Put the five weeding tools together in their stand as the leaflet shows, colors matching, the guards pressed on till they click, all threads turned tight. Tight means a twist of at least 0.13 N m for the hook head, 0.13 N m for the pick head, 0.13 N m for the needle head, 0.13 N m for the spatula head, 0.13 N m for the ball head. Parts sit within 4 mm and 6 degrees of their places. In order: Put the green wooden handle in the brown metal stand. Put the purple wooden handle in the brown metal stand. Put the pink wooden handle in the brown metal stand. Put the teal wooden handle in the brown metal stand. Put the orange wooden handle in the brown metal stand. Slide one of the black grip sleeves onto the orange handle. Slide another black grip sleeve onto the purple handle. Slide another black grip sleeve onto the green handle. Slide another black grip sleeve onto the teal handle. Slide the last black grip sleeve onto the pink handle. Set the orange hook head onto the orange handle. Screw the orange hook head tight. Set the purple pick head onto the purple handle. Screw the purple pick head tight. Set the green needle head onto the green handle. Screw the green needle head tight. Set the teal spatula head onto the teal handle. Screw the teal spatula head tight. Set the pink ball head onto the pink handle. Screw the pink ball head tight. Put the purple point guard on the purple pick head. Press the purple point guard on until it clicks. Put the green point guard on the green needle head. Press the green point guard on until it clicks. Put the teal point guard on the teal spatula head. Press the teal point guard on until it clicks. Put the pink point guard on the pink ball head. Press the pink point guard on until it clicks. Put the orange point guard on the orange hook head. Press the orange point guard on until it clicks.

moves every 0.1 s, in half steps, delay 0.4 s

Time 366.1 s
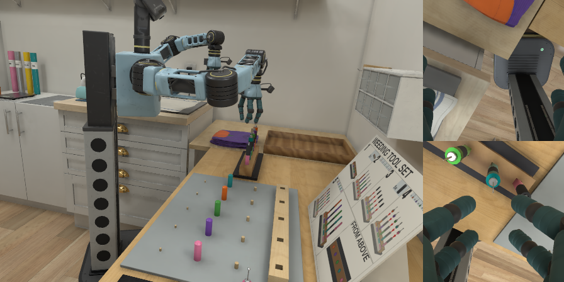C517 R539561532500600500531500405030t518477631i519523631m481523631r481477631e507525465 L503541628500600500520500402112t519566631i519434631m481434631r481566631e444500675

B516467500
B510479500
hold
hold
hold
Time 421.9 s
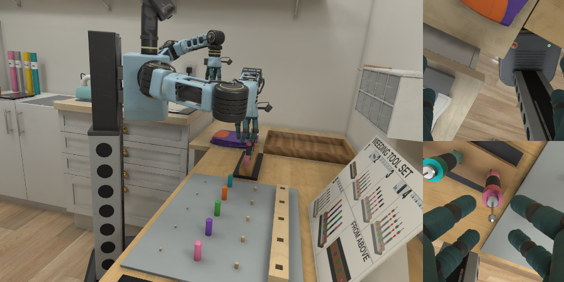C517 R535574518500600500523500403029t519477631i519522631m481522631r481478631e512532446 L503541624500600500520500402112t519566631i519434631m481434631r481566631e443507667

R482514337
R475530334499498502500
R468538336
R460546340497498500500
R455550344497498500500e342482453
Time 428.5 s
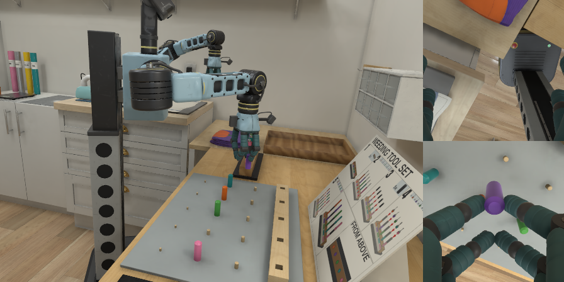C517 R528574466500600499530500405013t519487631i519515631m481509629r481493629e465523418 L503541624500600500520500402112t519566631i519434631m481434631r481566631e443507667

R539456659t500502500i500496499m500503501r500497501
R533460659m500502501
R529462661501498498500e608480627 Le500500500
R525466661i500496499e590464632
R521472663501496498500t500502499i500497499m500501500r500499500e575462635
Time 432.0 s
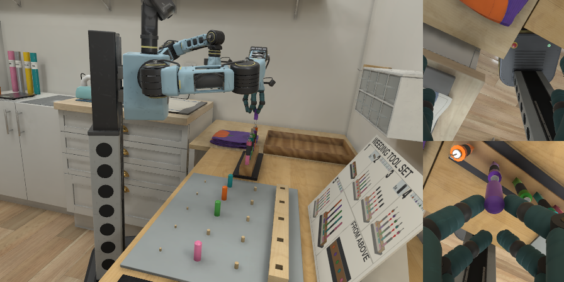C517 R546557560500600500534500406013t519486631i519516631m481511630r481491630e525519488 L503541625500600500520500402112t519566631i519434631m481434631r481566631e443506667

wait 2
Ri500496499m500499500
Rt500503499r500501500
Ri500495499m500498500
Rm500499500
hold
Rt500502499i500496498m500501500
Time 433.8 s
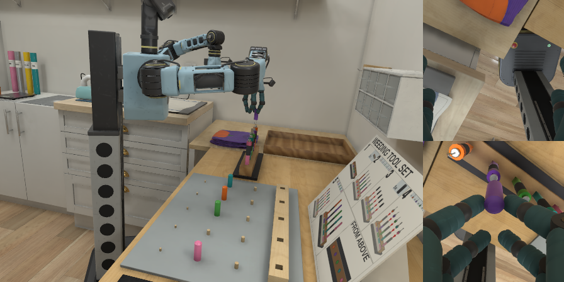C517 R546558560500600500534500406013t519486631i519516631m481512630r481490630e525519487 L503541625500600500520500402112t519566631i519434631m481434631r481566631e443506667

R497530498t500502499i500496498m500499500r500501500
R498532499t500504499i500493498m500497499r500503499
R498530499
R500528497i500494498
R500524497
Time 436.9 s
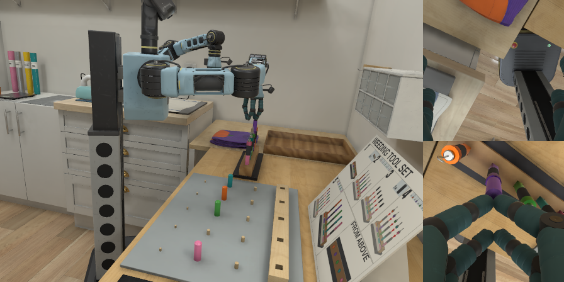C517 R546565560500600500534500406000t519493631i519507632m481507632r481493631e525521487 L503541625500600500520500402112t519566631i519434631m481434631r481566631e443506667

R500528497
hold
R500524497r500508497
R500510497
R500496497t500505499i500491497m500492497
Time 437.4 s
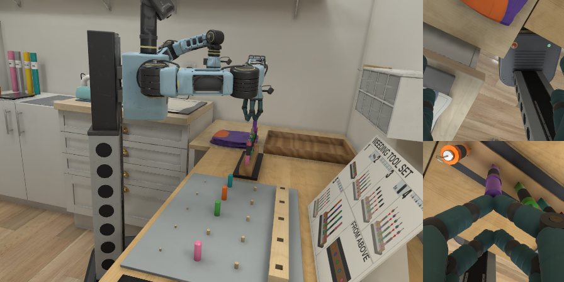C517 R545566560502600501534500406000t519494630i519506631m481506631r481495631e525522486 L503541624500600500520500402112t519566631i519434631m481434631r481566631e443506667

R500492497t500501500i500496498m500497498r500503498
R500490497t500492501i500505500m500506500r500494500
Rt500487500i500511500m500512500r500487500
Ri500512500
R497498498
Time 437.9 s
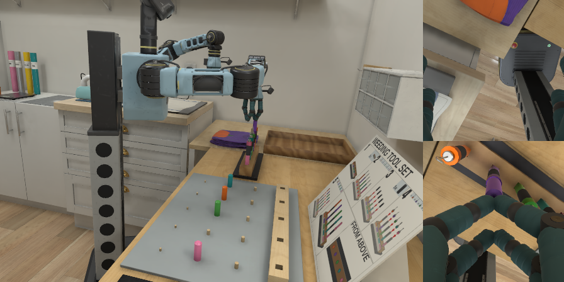C517 R546566560501600501534500406000t519494630i519507631m481506631r481494631e525522486 L503541625500600500520500402112t519566631i519434631m481434631r481566631e443506667

R498506499i500504500m500504500r500496500
R500520497
R500532497t500504500i500496500m500496500r500505500
R498530496r500505500
R497520498
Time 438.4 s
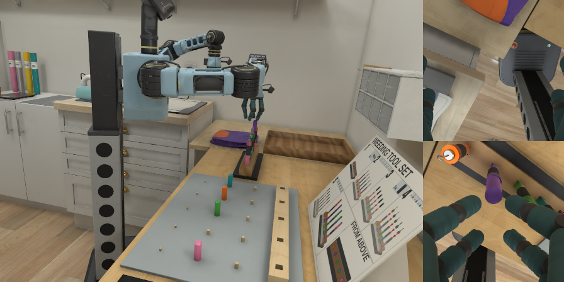C517 R546565560500600500534500406020t519482631i519518631m481518631r481482631e525522487 L503541625500600500520500402112t519566631i519434631m481434631r481566631e443507667

R497510498t500501500m500498499r500503499
Rt500505498i500491497m500492497r500509497
Rt500508497i500487495m500488495r500512495
R500498497t500505498i500491497m500493497r500507497
R498492499t500506498i500491497m500496498r500504498
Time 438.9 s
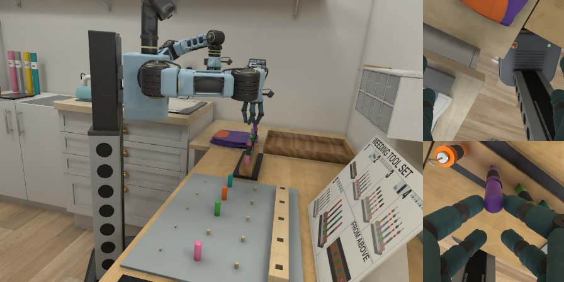C517 R546569560500600500534500406015t519485631i519516631m481515631r481486631e525524486 L503541625500600500520500402112t519566631i519434631m481434631r481566631e443506667

R498484499i500492497m500498499r500502499
R498480499
R497478498m500498500
R498484496
hold
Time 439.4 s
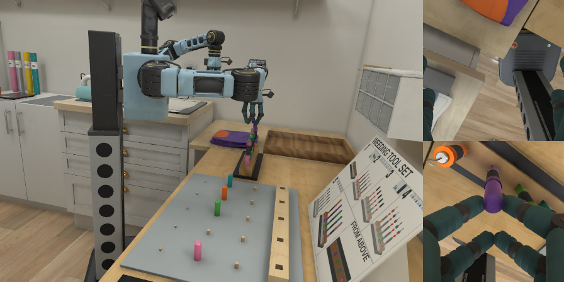C517 R546569560500600500534500406012t519486630i519514630m481507628r481494628e525524486 L503541625500600500520500402112t519566631i519434631m481434631r481566631e443507667

R500494497
hold
hold
hold
R497508498
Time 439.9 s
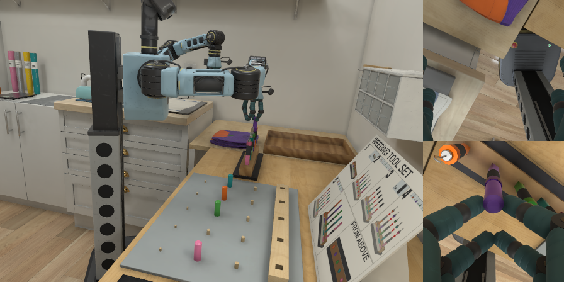C517 R546566560500600500534500406012t519486630i519514630m481507628r481494628e525523486 L503541625500600500520500402112t519566631i519434631m481434631r481566631e443506667

R498516496
R498520496
R500518497t500504499i500493498
Rt500501500i500498500m500499500r500501500
R498504499t500499500i500501500m500501500r500499500
Rt500497500i500503500m500503500r500497500
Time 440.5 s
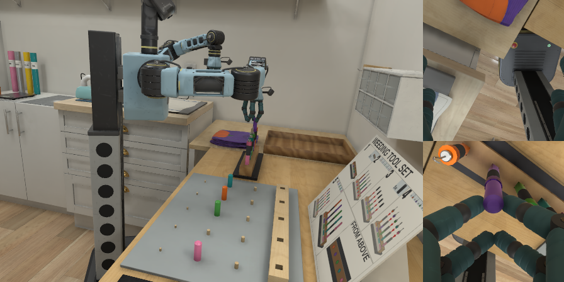C517 R546568560500600500534500406012t519486630i519514630m481507628r481494628e525523486 L503541625500600500520500402112t519566631i519434631m481434631r481566631e443507667

Rt500495500i500505500m500505500r500495500
Rt500493500i500507500m500510501r500489502
Rt500496500i500504500m500510502r500489502
Rm500508502r500491502
Ri500501500m500505501r500494501
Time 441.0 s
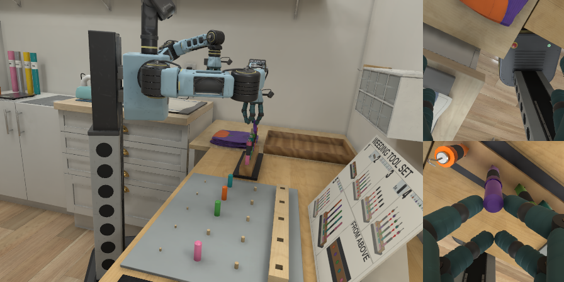C517 R546569560500600500534500406017t519484630i519516631m481509629r481492628e525524486 L503541625500600500520500402112t519566631i519434631m481434631r481566631e443507667

Rt500499501m500503501
Rr500498501
R498494496
R497470493m500501500
R496444482
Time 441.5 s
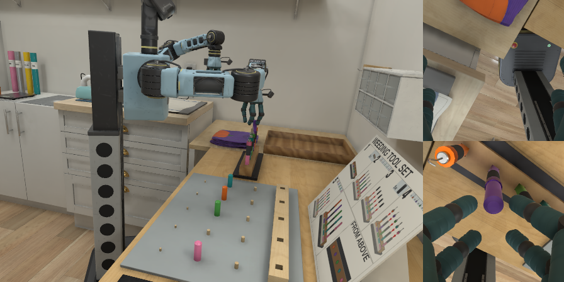C517 R546569560500600500534500406027t519478631i519522631m481520631r481479630e525524486 L503541625500600500520500402112t519566631i519434631m481434631r481566631e443507667

R493436445e498470459
R486446403e492480415
R481468366e481492376
R475486344e468504356
R471498336
R466502335
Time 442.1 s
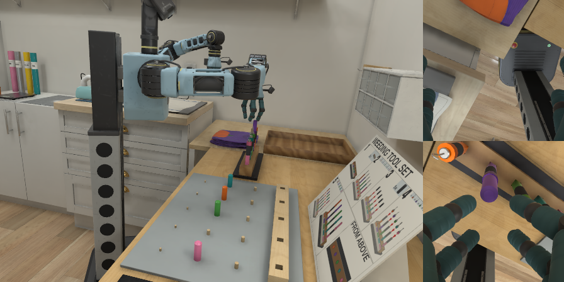C517 R545563558500600500534500406028t519478631i519522631m481522631r481478631e525522484 L503541625500600500520500402112t519566631i519434631m481434631r481566631e443506667

R462504337
R457506338
R454512338
R450520341
R448536347
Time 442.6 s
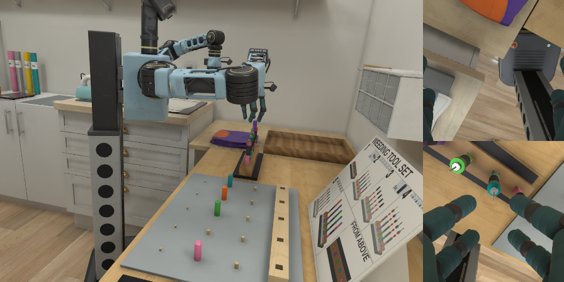C517 R541560530501600501534501406028t519478631i519522631m481522631r481478631e519522458 L503541624500600500520500402112t519566631i519434631m481434631r481566631e443507667

R446552353
R445564357
R443570360
R439574362
R437574366e336482468
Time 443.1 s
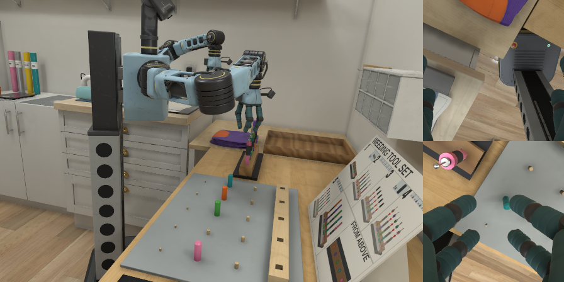C517 R533562499501600501534501406028t519478631i519522631m481522631r481478631e499525432 L503541624500600500520500402112t519566631i519434631m481434631r481566631e443507667

R434576369e343484485
R432578372
R431578376
R431578381
R437568396
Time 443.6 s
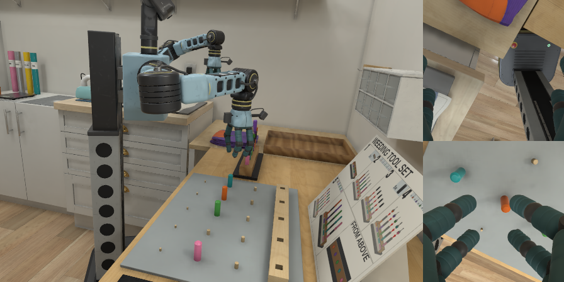C517 R522576471500600501534501406028t519478631i519522631m481522631r481478631e467524418 L503541624500600500520500402112t519566631i519434631m481434631r481566631e443507667

R446556414
R462538443
R476524465
R487512483
hold
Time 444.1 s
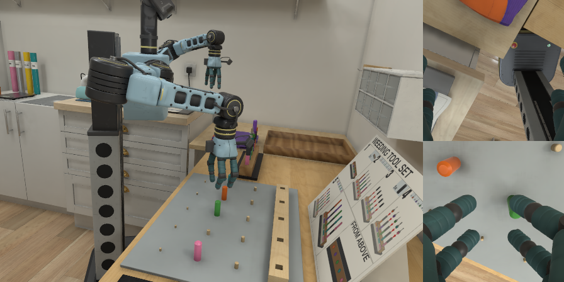C517 R510591447500600501534501406028t519478631i519522631m481522631r481478631e440519420 L503541624500600500520500402112t519566631i519434631m481434631r481566631e443506667

hold
hold
hold
hold
hold
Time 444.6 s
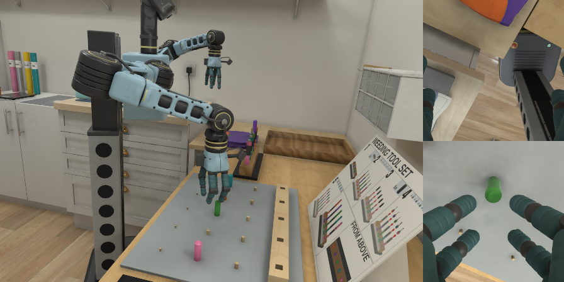C517 R505597440500600500534500406028t519478631i519522631m481522631r481478631e435517422 L503541624500600500520500402112t519566631i519434631m481434631r481566631e443506667

hold
R498500503
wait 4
R498506499
R500514500
R500526500
R500534500t500506500i500495500m500495500r500505500e514508495
R500530500e511508495
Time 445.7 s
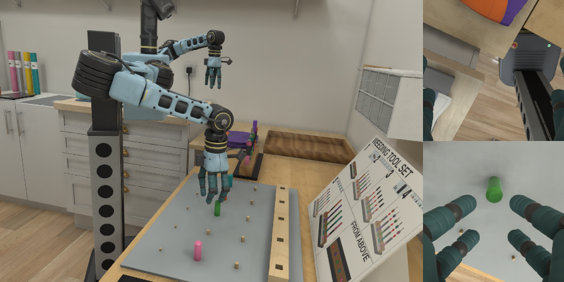C517 R505597440500600500534500406028t519478631i519522631m481522631r481478631e435517422 L503541624500600500520500402112t519566631i519434631m481434631r481566631e443506667

R497522500t500506500r500505500e507508497
R497512500t500505500i500495500m500495500r500505500
Rt500503499i500498499m500498499r500503499
Rt500506497i500492497m500492497r500508497
Rt500509496i500487495m500487495r500513495
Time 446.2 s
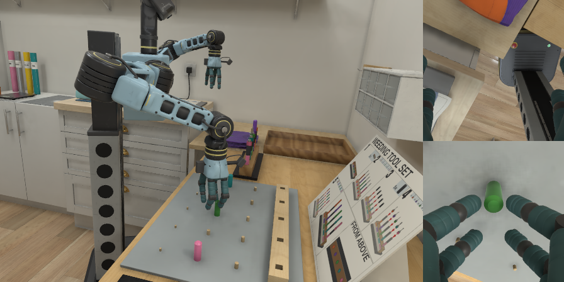C517 R505602440500600500534500406019t519483631i519518631m481518631r481482631e437518421 L503541624500600500520500402112t519566631i519434631m481434631r481566631e443506667

R498496499t500509496i500485494m500487495r500513494
R498490499t500509497i500485494r500510496
R498478499t500508497m500495498r500505498
R499466502i500487495
R499458502t500507498m500496499r500504499
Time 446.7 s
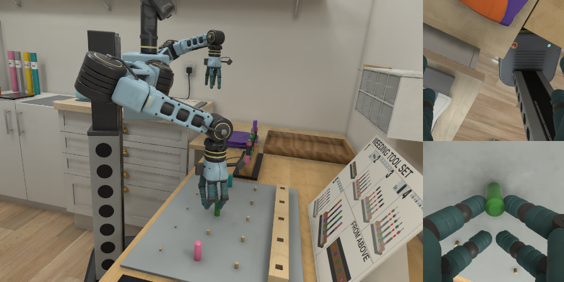C517 R505603440500600500534500406012t519487630i519515630m481508628r481493628e437519421 L503541624500600500520500402112t519566631i519434631m481434631r481566631e443506667

R497458500i500488496m500497499r500503499
R497470500t500506498i500489496m500498499
R497482500i500490497m500499499r500502499
Rt500505498i500492497m500500499r500500499
Rm500501500r500499500
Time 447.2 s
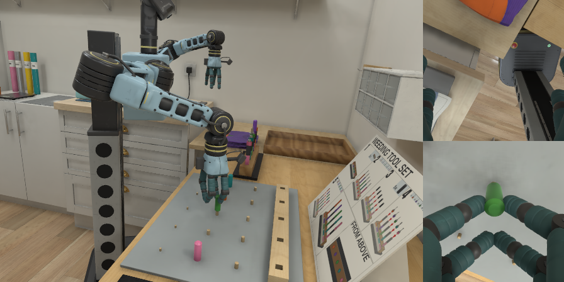C517 R505598440500600500534500406012t519487630i519515630m481507628r481494628e436518421 L503541624500600500520500402112t519566631i519434631m481434631r481566631e443506667

Rt500504499i500493498
Rt500505498i500492497m500499500
R500496503500498500500i500491497m500498500r500502500
R512482521500492500500t500506498i500490497
R529462545500486500500
R547440576500478500500
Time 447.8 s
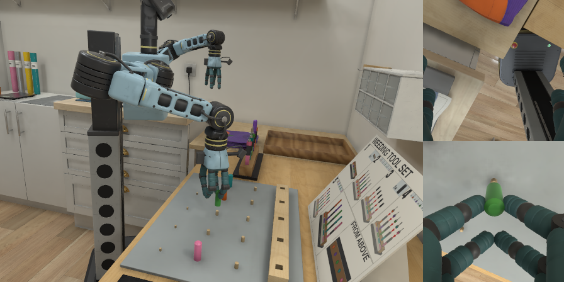C517 R505595440500600500534500406012t519486631i519515631m481508628r481493628e434518422 L503541624500600500520500402112t519566631i519434631m481434631r481566631e443506667

R557424598500472500500t500505499i500492497m500499500r500501500e588524477
R563416614500466500500i500493497m500501500r500499500e614530479
R565414621500464500500t500504499i500494498
R566414627500464500500t500503499i500495498m500503501r500497501
R564414630500464500500t500502499i500496499m500503501r500496501
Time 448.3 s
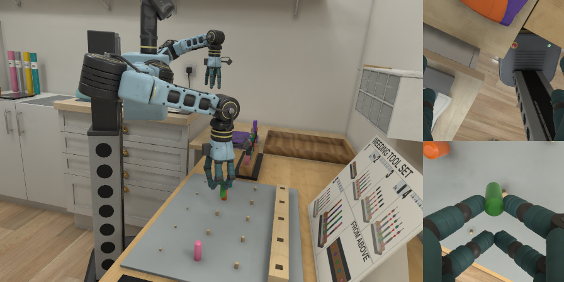C517 R510589447500600500541500409012t519487631i519515631m481508628r481493628e439518420 L503541624500600500520500402112t519566631i519434631m481434631r481566631e443506667

R562416633500462500500i500497499m500503501
R559418637501462498500
R557422640501460498500t500504499i500494498m500499500r500501500
R555426643503460500500t500505498i500492497m500497499r500503499e662496587
R551440648502460501500i500491497m500496499r500504499e653486603
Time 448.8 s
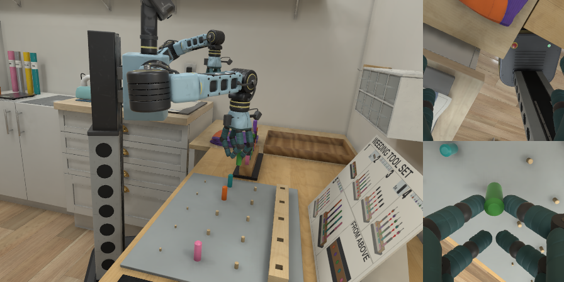C517 R523573471500600499561500421013t519486631i519515631m481510629r481490629e464523418 L503541624500600500520500402112t519566631i519434631m481434631r481566631e443506667

R549456654500460500500e641488616
R546474659501458498500t500504499m500499500e625490627
R543486662501458498500i500493498e608486634
R541494662501458498500m500501500r500499500e588472635
R536498659501460498500t500504499i500494498m500502500e573472639
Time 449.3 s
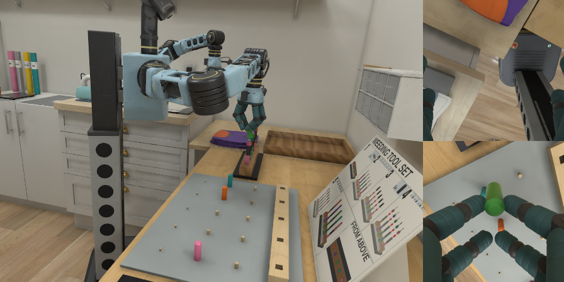C517 R534559498499600500580500440012t519487631i519515631m481508629r481492629e497524431 L503541624500600500520500402112t519566631i519434631m481434631r481566631e443506667

R530502640502464497500t500503499i500495498m500503501r500497501e553474625
R523504618502470497500
R515506582502478497500i500496499
R508504550
Ri500495498
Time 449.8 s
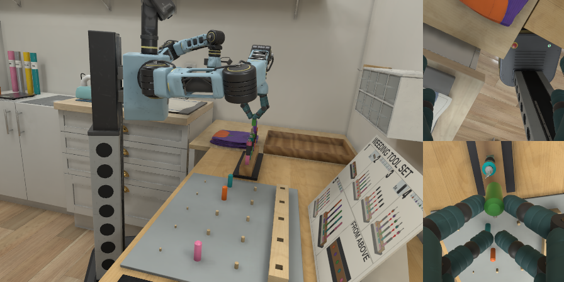C517 R543556529499600499593501464013t519486631i519515631m481509629r481492629e518520456 L503541624500600500520500402112t519566631i519434631m481434631r481566631e443506667

hold
hold
R498500499
hold
Ri500494498m500499500r500501500
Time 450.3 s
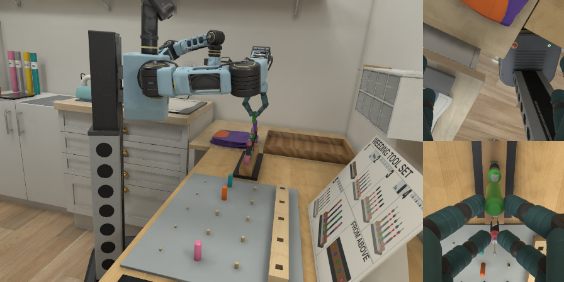C517 R545557543500600499597500476013t519486631i519515631m481511630r481490630e523518471 L503541625500600500520500402112t519566631i519434631m481434631r481566631e443507667

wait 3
R498498496m500501500r500499500
Ri500495498
Rt500502499
R500500497i500495499
Rt500503499m500499500r500501500
Rt500505499i500493498m500497499r500503499
Ri500492497
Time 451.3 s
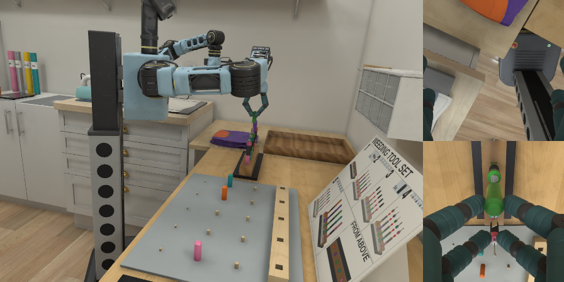C517 R545557543500600500597500476013t519486631i519515631m481511630r481490630e523518471 L503541624500600500520500402112t519566631i519434631m481434631r481566631e443507667

hold
R498502499t500503499i500494498m500501500r500499500
R498506499i500496499m500503501r500497501
R498510499t500502499i500497499
R498514499m500503501r500497501
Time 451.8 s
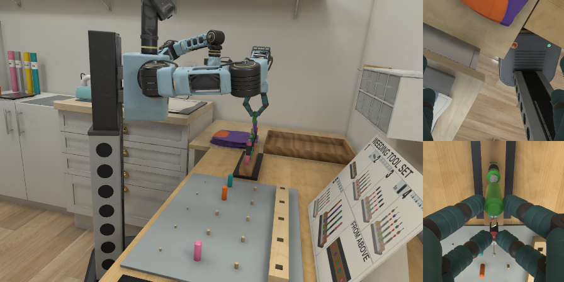C517 R546557543500600500597500476012t519486631i519515631m481509629r481492629e523519471 L503541624500600500520500402112t519566631i519434631m481434631r481566631e443507667

R498518499i500497499
R498522499
R498528499t500503499i500495498m500499500r500501500
R500532497t500504499i500494498m500498499r500502499
R500534497i500493498m500497499r500503499
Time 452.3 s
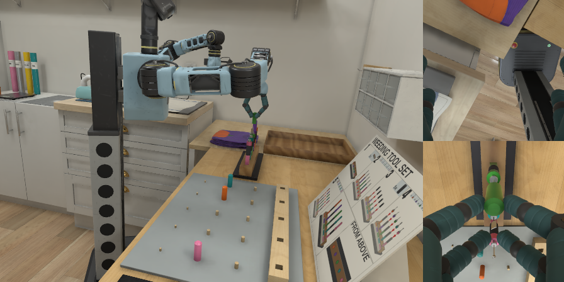C517 R546559543500600500597500476013t519486631i519515631m481511630r481490630e523519471 L503541624500600500520500402112t519566631i519434631m481434631r481566631e443507667

R498530496i500494498
R497526498m500499500r500501500
R498522499t500503499i500495499m500501501r500499501
R498518499i500496499m500502501r500498501
R498514499t500502499m500502501r500498501
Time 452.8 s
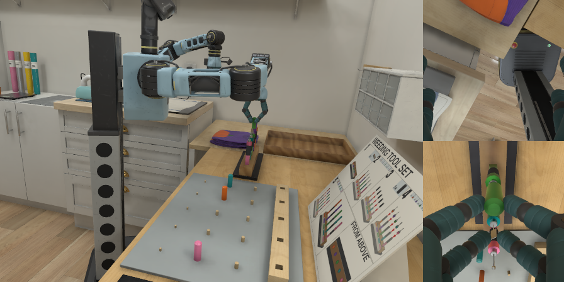C517 R546564543500600500597500476013t519486631i519515631m481510629r481490629e524522471 L503541624500600500520500402112t519566631i519434631m481434631r481566631e443507667

Ri500497499m500502501r500498501
Rm500502500r500498500
Ri500498499m500502500r500498500
Ri500497499
Rt500503499i500495498m500498499r500502499
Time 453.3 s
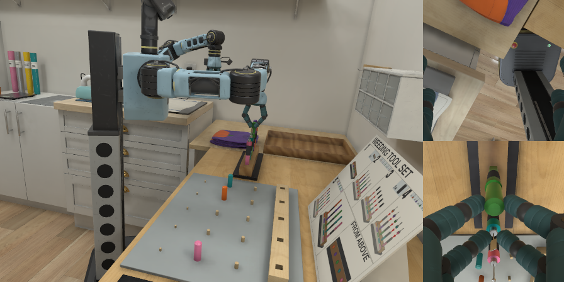C517 R546569543500600500597500476013t519486631i519515631m481511630r481490630e524524470 L503541624500600500520500402112t519566631i519434631m481434631r481566631e443507667

Rt500505499i500492498m500496499r500504499
Rt500502500i500496499m500498500r500502500
R500502497t500499500i500501500m500502500r500498500
Rt500497500i500503500m500505501r500495501
Rt500496500i500505500m500506501r500493501
R498486499
R498464499500498500500t500497500i500501500m500504500r500496500
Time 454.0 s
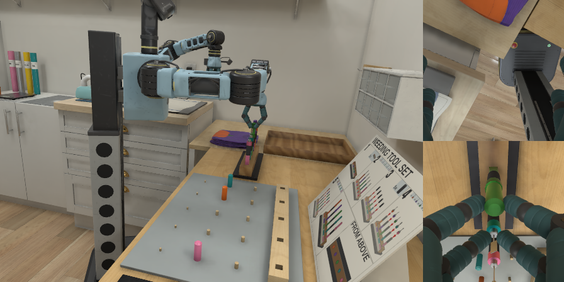C517 R546569543500600500597500476013t519486631i519515631m481510630r481490630e523524470 L503541624500600500520500402112t519566631i519434631m481434631r481566631e443507667

R498456499t500506500i500495500m500496501r500504501
Rt500506500m500496501r500504501
R497486498t500506499i500495500m500496500r500504500
Rt500506500i500495500m500494500r500505500
R500502497t500505500i500495500m500494500r500506500
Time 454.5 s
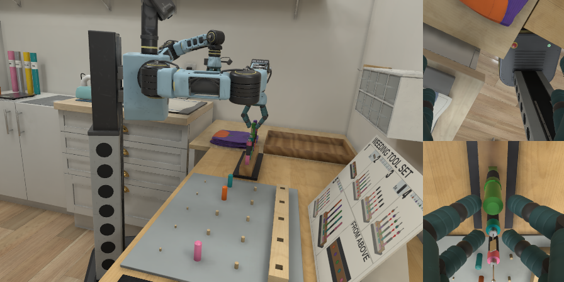C517 R546568543500600500597500476022t519482631i519520631m481517631r481483631e523524470 L503541624500600500520500402112t519566631i519434631m481434631r481566631e443507667

Rt500505500i500495500m500495500
R500506497t500505500i500495500m500494500r500505500
R497510498i500495500r500504500
R497516498i500495500
R498522499t500503499i500496498m500495498r500505498
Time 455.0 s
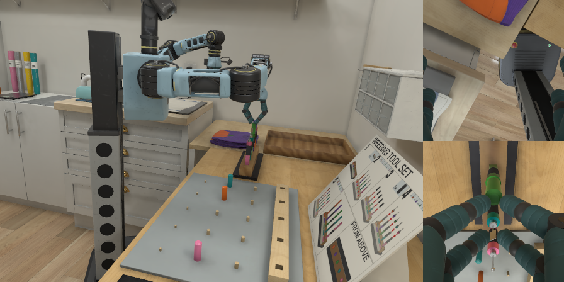C517 R546564543500600500597500476005t519491631i519512631m481510631r481490631e524522471 L503541624500600500520500402112t519566631i519434631m481434631r481566631e443507667

R500526497t500506497i500491495m500491495r500510495
R500528497
R502526497t500505498
R502526497
R502518497
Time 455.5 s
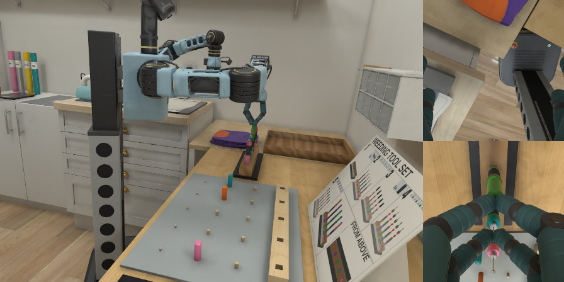C517 R546565543500600500597500477000t519495631i519509632m481506632r481493632e523523470 L503541624500600500520500402112t519566631i519434631m481434631r481566631e443506667

R501502496
R501494496t500502499i500491497m500493497r500506497
R501490496t500495500i500498499m500501498r500499498
R500490497t500488501i500507501m500510500r500490500
R497490498t500486501i500511501m500513500r500488500
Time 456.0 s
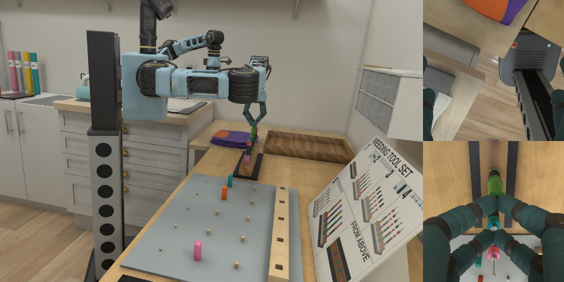C517 R545566543501600502597499477000t519496630i519510631m481506631r481494631e523523470 L503541624500600500520500402112t519566631i519434631m481434631r481566631e443506667

R496494499
R497502498
R498514499t500499500
R500528497e500508497
R498532499t500506500i500495500m500495500r500505500e500508497
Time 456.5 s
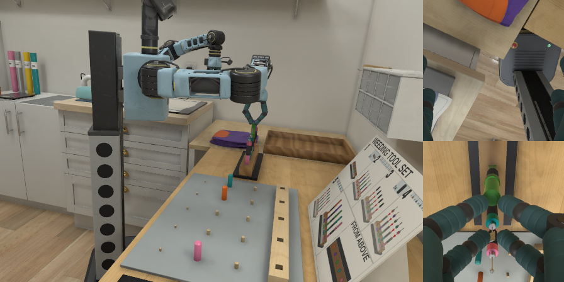C517 R546565543500600500597500477012t519485631i519514631m481513631r481487631e524523470 L503541624500600500520500402112t519566631i519434631m481434631r481566631e443507667

R498526499m500495500r500505500
hold
Rt500504498i500494498m500495498r500505498
Rt500507497i500489495m500491496r500509496
hold
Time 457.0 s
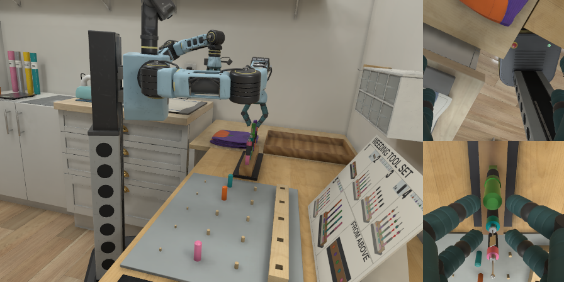C517 R546568543500600500597500477020t519482631i519518631m481518631r481482631e524524470 L503541624500600500520500402112t519566631i519434631m481434631r481566631e443507667

R500496497i500490496m500494498r500506498
R497490498m500498500r500502500
R497482498i500491497
R497478498
R498480499t500505498i500492497m500500501r500499500
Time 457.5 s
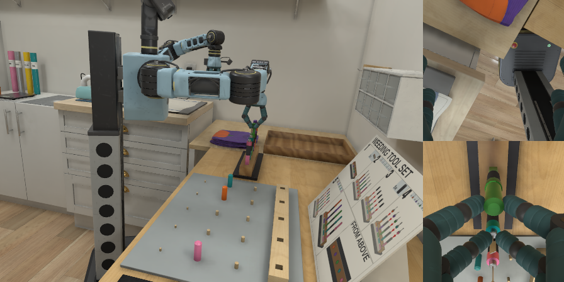C517 R546570543500600500597500477012t519486631i519514631m481508628r481492628e523524470 L503541624500600500520500402112t519566631i519434631m481434631r481566631e443507667

Rt500504499i500493498m500501500
Ri500494498
Rt500503499m500502500r500499501
Rr500498501
hold
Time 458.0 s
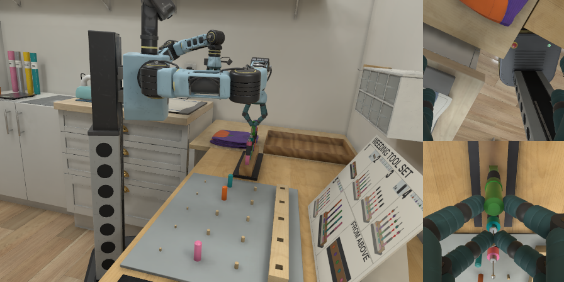C517 R546567543500600500597500476012t519486631i519515631m481508629r481493628e523523470 L503541624500600500520500402112t519566631i519434631m481434631r481566631e443507667

Ri500494498
R498502499
R498512499t500504499i500493498m500499500r500501500
R500518497
R498520496
Rt500502499i500497499
Rt500500499i500500499m500501500r500499500
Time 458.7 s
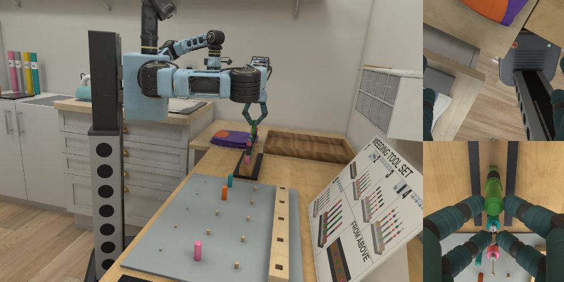C517 R546566543500600500597500476013t519486631i519515631m481510629r481491629e524523470 L503541624500600500520500402112t519566631i519434631m481434631r481566631e443507667

R498500499t500498500i500502500m500503500r500497500
Rt500496500i500504500m500505500r500495500
Rt500493500i500507500m500509501r500490501
Ri500505500m500509501r500491501
Rm500507502r500492501
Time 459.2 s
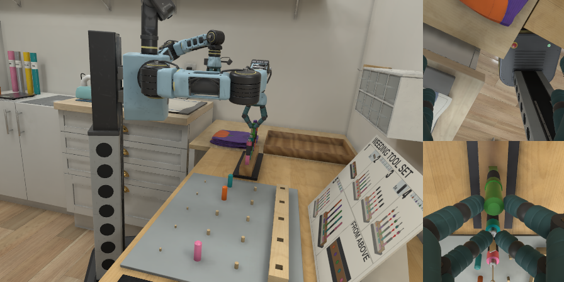C517 R546569543500600500597500477014t519485631i519516631m481509629r481491629e523524470 L503541624500600500520500402112t519566631i519434631m481434631r481566631e443507667

Rm500505501
Rm500503501r500497501
hold
hold
R494470488
